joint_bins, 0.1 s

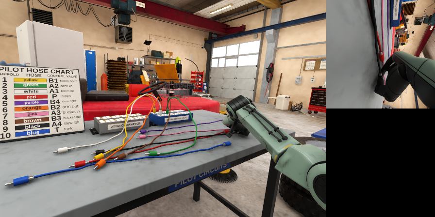R joints 31 -4 117 -38 -62 -23, 419 -379 857, -29 -73 -62, 92 -40 3, 2, tips 22 41 128, 24 70 131, 8 54 75, -13 52 67. Torso joints 610. Camera 133 435 1100, 71 -68 -18, -69 -73 4

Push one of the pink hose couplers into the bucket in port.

128 128 128 128 128 128 1 128 125 130 127 130 129 128 128 128 128 128 128 128
